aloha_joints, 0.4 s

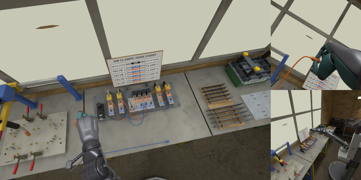R joints -29 125 146 -27 -47 31, 711 307 581, 68 21 -70, 72 0 70, 0, tips 18 36 103, 19 60 105, 7 33 70, -8 29 64, -17 31 56. Torso joints 633. Base. Camera 496 102 1165, 47 -7 -88, -19 -98 -2
[-0.507, 2.182, 0.146, -0.467, -0.819, 0.533, 0.00, 0.018, 0.036, 0.103, 0.019, 0.060, 0.105, 0.007, 0.033, 0.070, -0.008, 0.029, 0.064, -0.017, 0.031, 0.056, 0.633, 0.000, 0.000, 0.000]

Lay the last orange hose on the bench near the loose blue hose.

[-0.444, 2.185, 0.131, -0.362, -0.843, 0.459, 0.00, 0.018, 0.039, 0.101, 0.020, 0.054, 0.101, 0.007, 0.033, 0.070, -0.008, 0.029, 0.063, -0.017, 0.031, 0.056, 0.633, 0.000, 0.000, 0.000]
